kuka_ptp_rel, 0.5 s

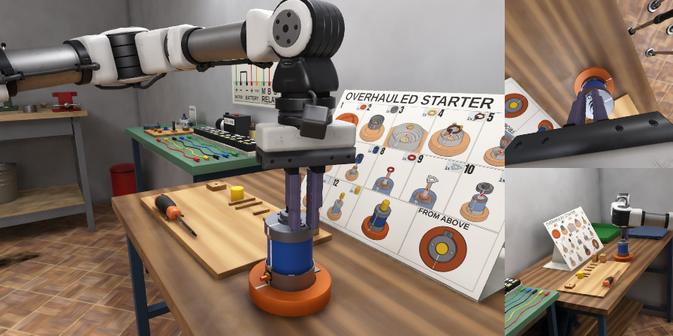R joints -8 98 88 103 82 90 33, 596 -351 123, 0 -1 -100, -78 63 0, 13. Torso joints 607. Camera 241 -568 298, 74 63 -25, 64 -77 -2

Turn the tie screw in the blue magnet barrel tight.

PTP_REL {A1 0.32, A2 1.93, A3 1.57, A4 -1.36, A5 -1.69, A6 -1.62, A7 -49.36}
GRIP(0.0)
SET_torso({t1 -1.0})
